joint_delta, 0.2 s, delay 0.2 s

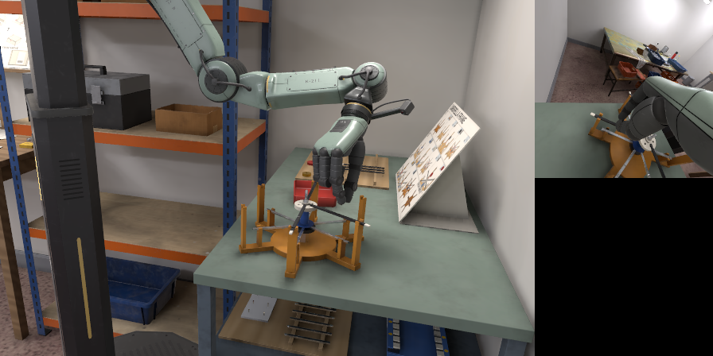R joints 45 27 72 -42 -110 115, 356 -484 149, -2 -19 -98, -98 -21 6, 0, tips 20 46 147, 22 66 149, 8 52 89, -13 49 79. Torso joints 820. Base. Camera -207 -1142 470, 47 82 -32, 87 -49 3

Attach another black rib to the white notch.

R450447615481529337500t499497501i499504501m500500501r500500501 B500500500
